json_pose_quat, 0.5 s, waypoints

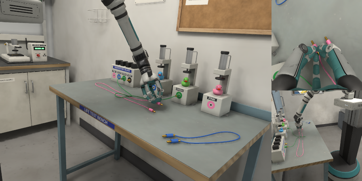R 587 -374 50, -15 -58 -80, 19 78 -60, 10, tips 0 -11 145, 11 -4 145, 9 10 146, -10 10 146, -11 -3 145. Base. Camera -247 -849 358, 78 57 -27, 60 -79 7
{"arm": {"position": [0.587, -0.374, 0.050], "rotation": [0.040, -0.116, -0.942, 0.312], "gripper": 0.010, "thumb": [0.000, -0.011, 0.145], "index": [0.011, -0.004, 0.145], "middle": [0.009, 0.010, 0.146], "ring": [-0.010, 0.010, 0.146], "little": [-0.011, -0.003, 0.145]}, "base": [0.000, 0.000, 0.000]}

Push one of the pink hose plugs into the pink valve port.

{"arm": {"position": [0.591, -0.363, 0.068], "rotation": [0.032, -0.087, -0.945, 0.313], "gripper": 0.000, "thumb": [0.000, -0.009, 0.145], "index": [0.008, -0.003, 0.144], "middle": [0.005, 0.007, 0.144], "ring": [-0.005, 0.008, 0.143], "little": [-0.008, -0.003, 0.143]}}
